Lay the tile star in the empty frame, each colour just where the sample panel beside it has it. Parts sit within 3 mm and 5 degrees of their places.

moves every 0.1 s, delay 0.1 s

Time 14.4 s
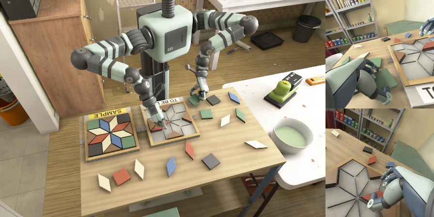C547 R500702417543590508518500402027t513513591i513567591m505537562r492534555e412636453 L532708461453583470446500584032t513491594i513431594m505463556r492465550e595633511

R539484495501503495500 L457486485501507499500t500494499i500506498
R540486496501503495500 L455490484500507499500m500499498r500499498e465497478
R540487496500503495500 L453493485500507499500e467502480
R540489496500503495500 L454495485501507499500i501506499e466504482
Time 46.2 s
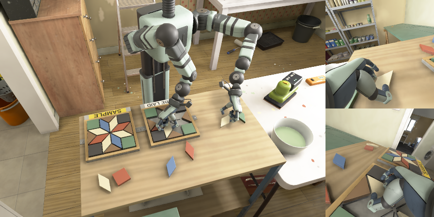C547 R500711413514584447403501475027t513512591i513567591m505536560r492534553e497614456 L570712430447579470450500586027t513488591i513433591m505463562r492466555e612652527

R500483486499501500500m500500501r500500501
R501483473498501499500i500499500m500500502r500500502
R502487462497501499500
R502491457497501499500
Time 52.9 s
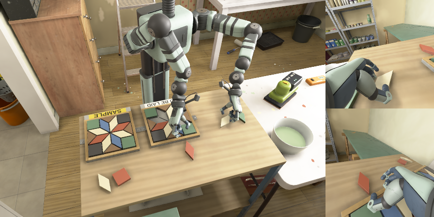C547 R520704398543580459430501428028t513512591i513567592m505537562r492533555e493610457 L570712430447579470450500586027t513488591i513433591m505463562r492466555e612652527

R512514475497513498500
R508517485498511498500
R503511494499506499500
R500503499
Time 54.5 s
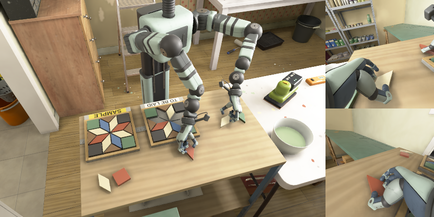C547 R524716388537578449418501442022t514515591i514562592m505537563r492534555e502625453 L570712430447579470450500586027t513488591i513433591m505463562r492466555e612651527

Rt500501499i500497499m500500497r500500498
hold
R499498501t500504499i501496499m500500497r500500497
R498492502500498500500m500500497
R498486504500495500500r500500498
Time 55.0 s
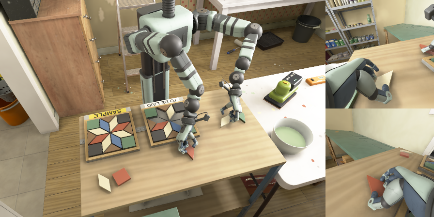C547 R524715388538578450419501441021t514515591i514561592m505537559r492534552e501623453 L570712430447579470450500586027t513488591i513433591m505463562r492466555e612652527

R497483507500489500500i500496499m500500498r500501498
R495484510500484501500t500502499
R494487512501482501500
R495489513501481501500
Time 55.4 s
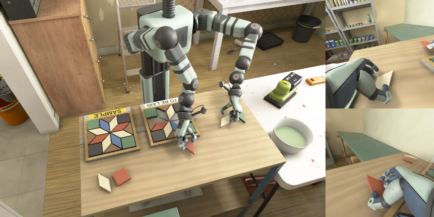C547 R523708392546579459433501426021t514516591i514562592m505537557r492535550e494614454 L570712430447579470450500586027t513488591i513433591m505463562r492466555e612651527

R495491514501481501500
R495492515500481501500
R495493516500481500500
R494493516501481501500
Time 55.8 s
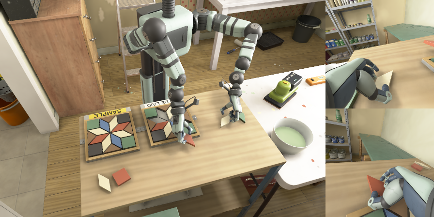C547 R522705399555579474457500410021t514516591i514562592m505537557r492535550e483606454 L570712430447579470450500586027t513488591i513433591m505463562r492466555e612652527

R495494516501481501500
R495495516500481501500
R495496516500481501500
R496497517500481501500
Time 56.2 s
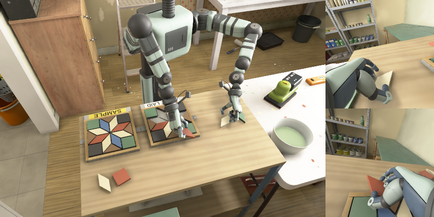C547 R520703406558581490484500401021t514516591i514562592m505537557r492535550e469603453 L570712430447579470450500586027t513488591i513433591m505463562r492466555e612652527

R496497517500481501500t499502500
R496498517500481501500
R496498517500481501500
R496498517500480501500
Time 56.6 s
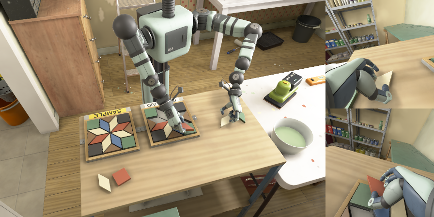C547 R518702413557582507511500401021t513515591i514561592m505537557r492535550e456604452 L570712430447579470450500586027t513488591i513433591m505463562r492466555e612652527

R496498517500480501500
R496499517500481501500
R496500517499481501500
R497500517499481501500
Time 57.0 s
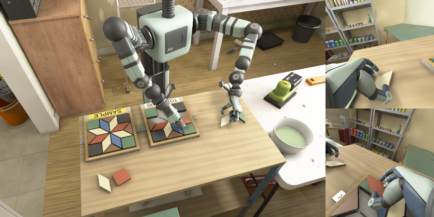C547 R517702420552583522539500408021t513515591i514561592m505537557r492535550e448605451 L570712430447579470450500586027t513488591i513433591m505463562r492466555e612652527

R497500517499481501500
R497500518500481500500
R496501518500481500500
R496502517499482501500
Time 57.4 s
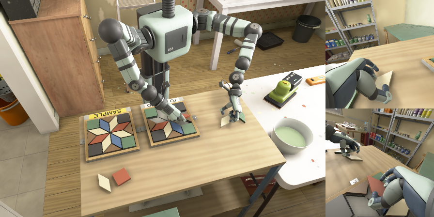C547 R515703428543583535564499423021t513515591i514561592m505537557r492535550e445607451 L570712430447579470450500586027t513488591i513433591m505463562r492466555e612652527

R497503516499482501500
R497504517499482501500
R497506515499483500500
R498507513499486500500
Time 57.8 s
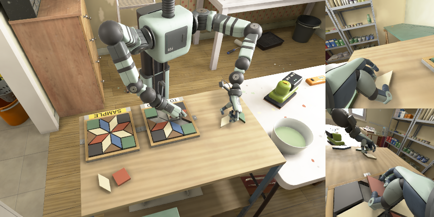C547 R514705435531585543582499443021t513515591i514561592m505537557r492535550e446609449 L570712430447579470450500586027t513488591i513433591m505463562r492466555e612652527

R499505509500492500500
hold
L500499502
R499499501
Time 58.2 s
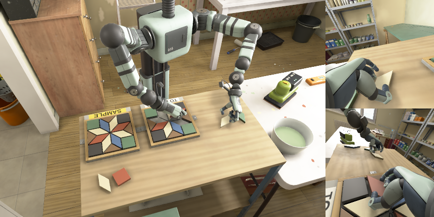C547 R513707437528585546586499449021t513515591i514561592m505537557r492535550e447610448 L570712430447579470450500586027t513488591i513433591m505463562r492466555e612652527

R499500501 L500500502
R501505501 L501505502
R502510500 L502511502500501500500
R501510500 L502511502
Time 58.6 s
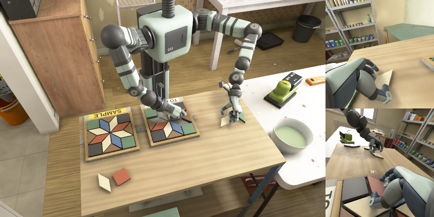C547 R513709437528584546586499449021t513515591i514561592m505537557r492535550e447612447 L570714430447579470450500587027t513488591i513433591m505463562r492466555e612653527

R501507501t500502499i500497499 L501507501t500498499i500502500
R501503502t500501500i500499500 L500504501t501495499i501505500
R501500503t500499500i500501500 Lt500495500
Lt500497500i500505500
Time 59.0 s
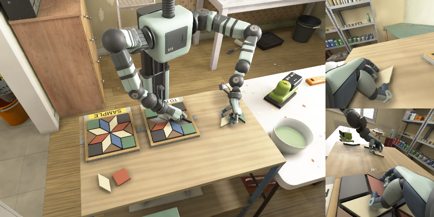C547 R514711437528584545586499449021t513515591i514561592m505537557r492535550e448613446 L571717430447579470451500587022t514484590i514437591m505463562r492466555e612654527

R500500502t500498500i500502500 Li500504500
Rt500497500i500504500m500500502r500500502 Lt500501500i500502500
Rt499496500 Lt500498499i501504498m500500498r500500498
Lt500496499i501504498m500500497
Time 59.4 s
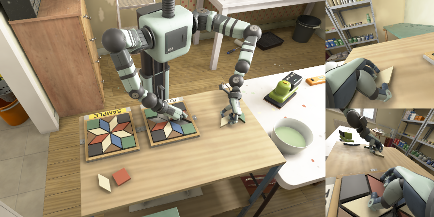C547 R514711437528584546586499449026t513513591i514565592m505537558r492534552e448613446 L571717430447579470451500587022t514485591i514439591m505463562r492466555e612654527

Rt498497500 Lr500500497
R499499501i499501500 L499498501t500497499i500504499m500500497
R495494497500502500500t498498500 L496491501500502500500r500500498
R490488491500505500500t499498500 L491483501500505500500m500500497r500500498
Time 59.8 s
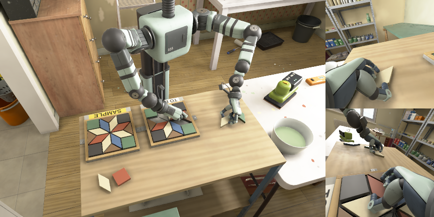C547 R513711436528585545585499448029t512510591i513566592m505537558r492535552e447613446 L570716430446579471452499587021t514484591i514438591m505463558r492466552e612653527

R482486482500510499500t501501500m500500502r500499501 L479479501500510499500e497493493
R475488475501515499500m500500503r500499502 L467479500500515499500
R470490468501518499500t501502500r500500503 L457482499501517499500
R467492464501519499500m500500502r500500502 L450485499500517498500
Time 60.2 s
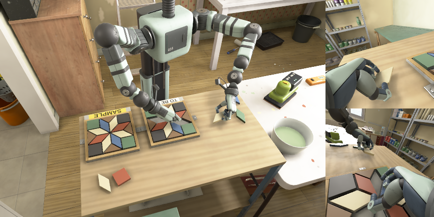C547 R504705425538584539573499432028t513511591i513566592m505537561r492534554e438610451 L557707430443580482470499595021t514484591i514438591m506463556r492466551e609649523

R466494463501518499500 L448490499500517498500
R466496464501518499500 L447492499500517499500
R466497464501518499500 L447494500500517499500
R466497465501518499500 L448496501500517499500e474499475
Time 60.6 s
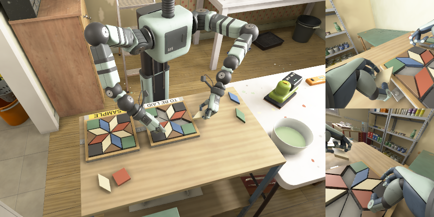C547 R488704409549582529551499414028t513512591i513566592m505537562r492534555e429612454 L534704430442582498495499600021t514484591i514438591m506463556r492466551e600646512

R467497465500518499500 L448498500500517498500e471501475
R467498465500518499500 L447499500500517498500e467502474
R467499465500518499500 L447499500499517499500
R467500464500519499500 L447502500499517499500
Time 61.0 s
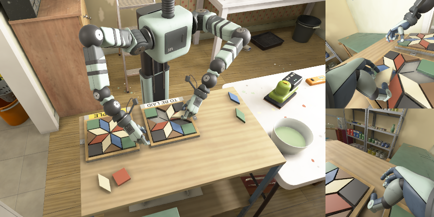C547 R473703392557581515526499404028t513512591i513566592m505537562r492534555e424615455 L511704431446583512521499598021t514484591i514438591m506463556r492466551e586646502

R467501465500518499500 L450505501499517498500
R468501465500518499500 L454505501499517499500
R467501465500518499500 L463507501499515499500
R468502465500518499500 L474509501499512499500
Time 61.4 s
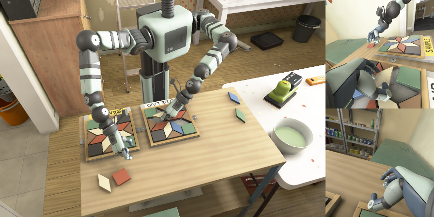C547 R458704376561579499499500400028t513512591i513566592m505537562r492534555e421620453 L491707431452584524545499590021t514484591i514438591m506463556r492466551e569647495

R468503465500519499500 L486505501499507500500
R468504465499519499500 L497501502500503500500
R470505467499518499500 L502499502
R471507469499518499500 L501499502
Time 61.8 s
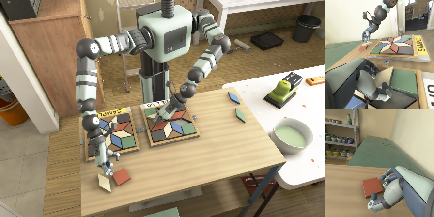C547 R444706359560578482472500404028t513512591i513566592m505537562r492534555e420628450 L488709431455585527551499586021t514484591i514438591m506463556r492466551e564648493

R476510476499516499500
R483511484499514499500
R492506493499508500500
R498500499499503500500
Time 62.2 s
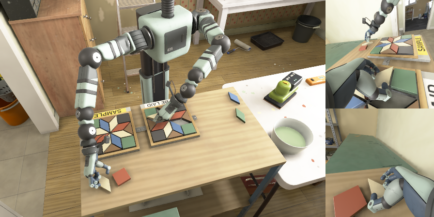C547 R436710351557577471454500411028t513512591i513566592m505537562r492534555e421634447 L487709431455585527551499586021t514484591i514438591m506463556r492466551e564648493

hold
R501498503
hold
Lt499498499r500499499
R502498502
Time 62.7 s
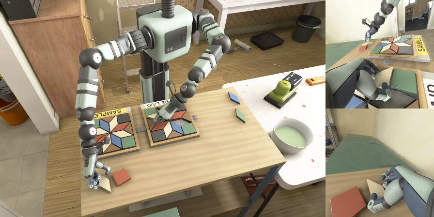C547 R436710351557577470453500412028t513512591i513566592m505537562r492534555e421634447 L488709431454585527551499586021t514484591i514438591m506463556r492466550e564648493

R502497503
R502497503
hold
hold
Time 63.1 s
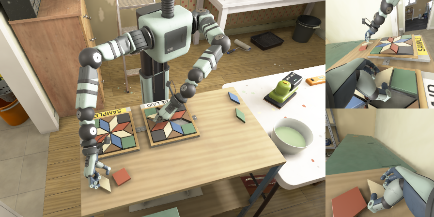C547 R437710351557577470453500412028t513512591i513566592m505537562r492534555e422634447 L487709431454585527551499586021t513484591i514438591m506463556r492465550e564648493

hold
R499506501 L501504501500499500500
R499512501501501500500 L502508501500498500500
R499511501 L502509501500498500500
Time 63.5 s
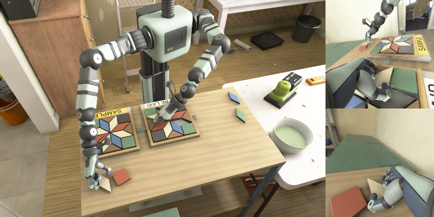C547 R436713351557577470453500412028t513512591i513566592m505537562r492534555e422636446 L488711431454585527549499587021t513484591i514438591m506463556r492465550e564649493

R500507501t500502500i500498500 L501507501i501503499
R500503502t501505500i501495500 L499503502t500499500i500501500
Ri501495500 L498500502t500501500i500499500
Ri501495500r500500501
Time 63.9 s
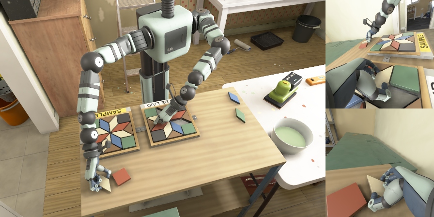C547 R436715350556577470453501412023t513515591i514563592m505537562r492534555e423638445 L488713430454585526549499587021t513484591i514438592m506463556r492465550e564650493

Rt500499499i500499499 L500500502t500502500i500499500
Rt500502499i500497498m500500499r500500499 Lt500503500i500496500m500500503r500501503
Rm500500497r500500498 Lm500500505r500501504
Rt500504499i500496499r500500498 Lr500501504
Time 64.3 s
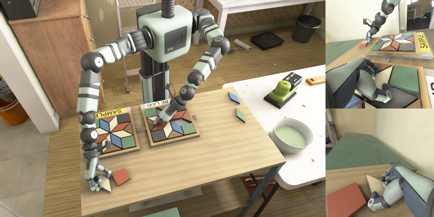C547 R436715350556577470453501412022t514515591i514561591m505537561r492534554e423638445 L487713431454585527549499587026t513487591i514435591m506464559r492466552e564651493

Rm500500497r500500498 Li499498500
Rt500505499i501494499m500500497r500500498
Rr500500498
R502495503t500503499i501496499m500500497r500500498 L503495501500499500500t499503500i499496500m500500501
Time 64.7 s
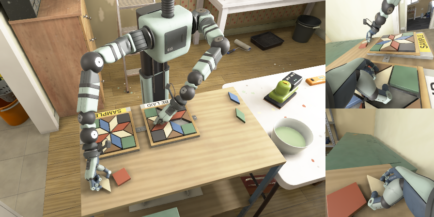C547 R436715350557577470453501412021t514515591i514561591m505537557r492534551e423638445 L487713431454585526549499587027t513488591i513434591m505463561r492466554e564651493

R505488506500498500500m500500499r500501498 L508488501500498500500t499507504i499491504r500500501
R512481513499495501500i500496499 L518483501500495501500t500508506i500491507
R521479522500493501500 L530482501500491501500i500495506m500500501
R529480530500491501500e496476511 L541482501500488501500t500503503e531494513
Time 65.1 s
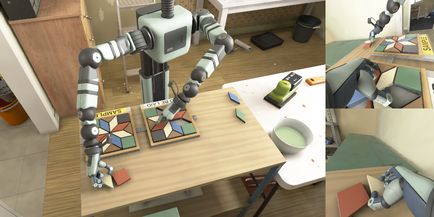C547 R441710355558577474458500409021t514516591i514562592m505537556r492535550e421631448 L495707430451584523541499591040t513496596i512424598m505463562r492466555e571647495

R535483535500490502500e498476512 L548484500500487501500
R539487538501490502500 L551486498500487502500
R539490539501490501500 L551488497501487502500
R539492539500490501500 L552489498501487501500
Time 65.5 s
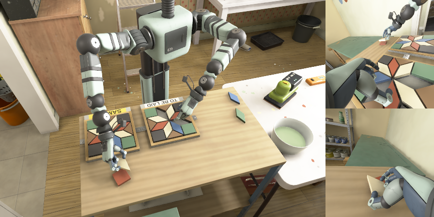C547 R458704370559579483472500404021t514516591i514562592m505537556r492535549e422619453 L516701428446583513523500597040t513497597i512424599m505463562r492466555e587644503

R539494539500490501500 L551490499500487501500
R539495539500490501500 L551491499500487501500
R539495540500490501500 L552492498500487502500
R540497540501490501500 L552493498500487502500
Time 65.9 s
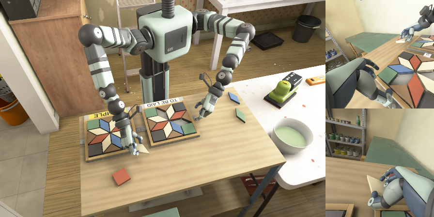C547 R475702387559580491486499401021t514516591i514562592m505537556r492535549e425612456 L539697425442582502503500600040t513497597i512424599m505463562r492466555e598642512

R539498539501490501500 L552493499500487501500e517502517
R539499539500490501500 L552493498500487501500
R539500539500490501500e513496496 L551494498499488501500
R539501539500490501500 L552494499499487501500
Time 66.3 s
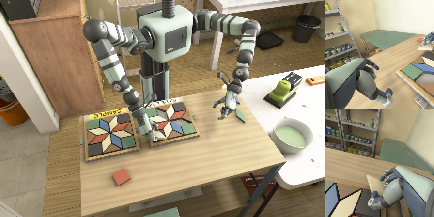C547 R493702404558581501501500400021t514516591i514562592m505537556r492535549e431608456 L561694423441580490484500599040t513497597i512424599m505463562r492466555e606642519

R539501539500490501500 L551494499500487501500
R538503538500490502500 L552494498500487501500
R536504536500490501500 L552495498499487501500
R532505531499491501500 L552495499499487502500
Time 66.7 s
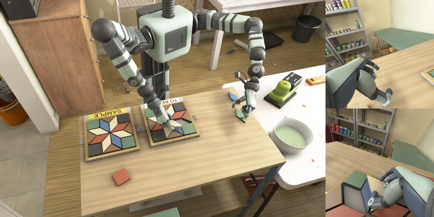C547 R510704420556583509516500401021t514516591i514562592m505537556r492535549e441607452 L584692421443579478464500593040t513497597i512424599m505463562r492466555e609642524

R524507524499492501500 L548495499499487502500
R514507515500494500500 L542496499499488501500
R505503507 L533497499499489500500
R500500502500499500500 L521497500499492500500
